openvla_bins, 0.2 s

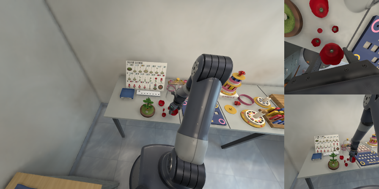R 266 136 830, 0 64 77, 84 -42 35, 75. Base. Head 6 50. Camera 824, 0 -64 -77

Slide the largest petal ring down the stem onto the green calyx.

109 110 107 128 146 149 170 128 128 128 128 128
